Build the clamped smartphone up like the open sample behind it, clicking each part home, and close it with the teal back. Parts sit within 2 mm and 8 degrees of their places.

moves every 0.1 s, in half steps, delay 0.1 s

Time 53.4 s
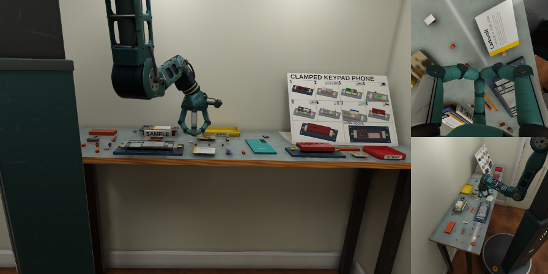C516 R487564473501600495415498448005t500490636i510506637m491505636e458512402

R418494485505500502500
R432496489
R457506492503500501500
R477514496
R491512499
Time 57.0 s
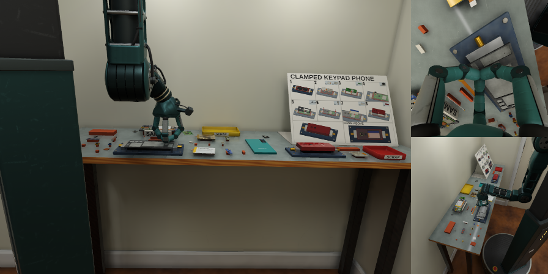C516 R466570470500600501414501449000t500494635i506504636m494503635e457512395

R499528496t500523479i472484466m528484466
R499530496m528484467
hold
hold
R499512496
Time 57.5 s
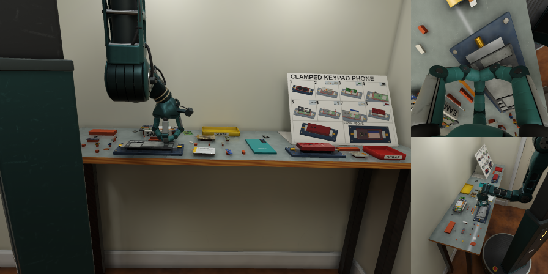C516 R466570470501600502414501449000t500494635i506504635m494504635e457512395

R499496498
R504478511499500503500
R511464530502500506500i472484466m528484466
R519464551506500511500i472484465
R526472571507500514500
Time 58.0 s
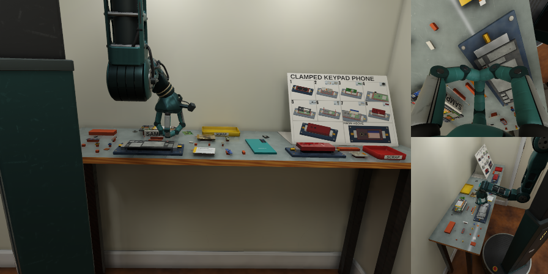C516 R468565474497600501414498449000t500494636i506503636m494503636e457512397

R532476586508500516500
R534476594510500516500
R534474594510500516500
R534472592510500516500t500521480i473485468m527485468
R534472592511500517500t500518483i477487474m523486474
